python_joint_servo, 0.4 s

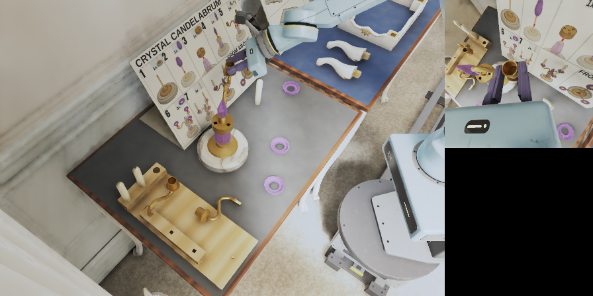R joints 49 31 42 102 -59 -1 -144, 682 -160 237, 84 4 -54, 4 -100 -1, 24. Torso joints 425. Camera 708 526 878, 0 -55 -84, -100 1 -1
arm.servo_j([0.863, 0.537, 0.726, 1.781, -1.038, -0.021, -2.514])
arm.gripper.move(0.024)
torso.move(0.425)

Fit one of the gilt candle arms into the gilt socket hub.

arm.servo_j([0.839, 0.536, 0.689, 1.784, -1.026, -0.045, -2.506])
arm.gripper.move(0.000)
